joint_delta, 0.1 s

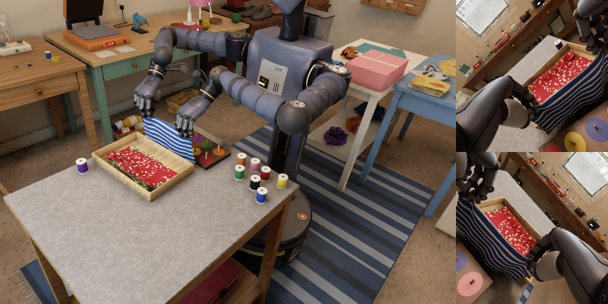R joints 81 70 -78 122 64 -57 37, 522 -230 912, 13 6 -99, 92 37 14, 0, tips 15 43 122, 20 57 126, 4 56 125, -12 50 122, -27 52 110. L joints 91 13 -89 111 46 -93 92, 504 -53 914, 14 -1 -99, -99 7 -14, 0, tips 16 -45 122, 21 -58 125, 4 -56 124, -13 -52 122, -27 -53 109. Torso joints 574. Base. Camera 1101 669 1525, -61 -53 -59, -69 72 7

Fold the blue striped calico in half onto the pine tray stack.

R490492496489488509500500t502516493i500486494m501496498r500500500l500500500 L492501493491489511496500t502486494i499512496m500505498r500500500l500499500 B500500500
